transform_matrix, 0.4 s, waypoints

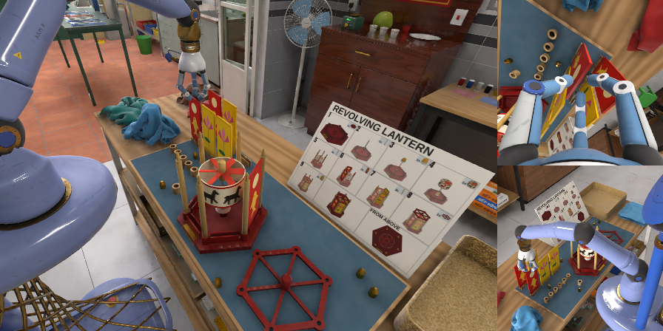R 574 209 1015, -1 0 -100, 100 1 -1, 26, tips 0 -21 146, 18 10 146, -18 11 146. Base. Camera 187 -594 1396, 49 61 -62, 80 -60 4
matrix: -0.008 1.000 -0.005 0.574 1.000 0.008 -0.003 0.209 -0.003 -0.005 -1.000 1.015; gripper: 0.026; thumb: 0.000 -0.021 0.146; index: 0.018 0.010 0.146; middle: -0.018 0.011 0.146
base: 0.000 0.000 0.000

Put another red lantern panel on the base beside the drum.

matrix: -0.008 1.000 -0.004 0.573 1.000 0.008 -0.002 0.209 -0.002 -0.004 -1.000 0.995; gripper: 0.016; thumb: 0.000 -0.015 0.146; index: 0.013 0.007 0.147; middle: -0.015 0.009 0.146
